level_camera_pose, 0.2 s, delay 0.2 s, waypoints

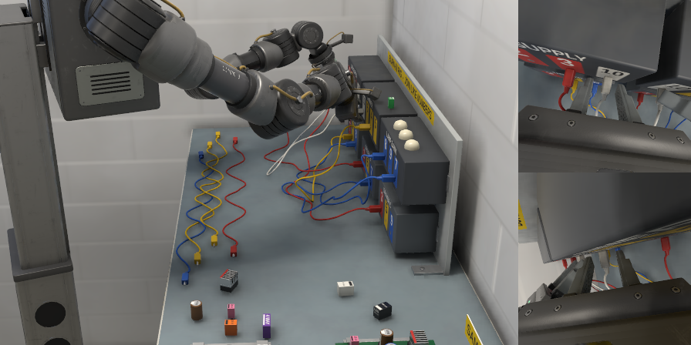R 241 628 1792, 39 60 70, 1 76 -65, 37. L 234 624 1899, 57 82 1, 3 -1 -100, 37. Base. Camera 813, -1 41 91, 100 2 0
R560657698539560570501576435037 L559656725557582501503499400037 B500500500

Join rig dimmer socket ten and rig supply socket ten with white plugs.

R560657698539560570502575434037 L559656724556583500502499400037
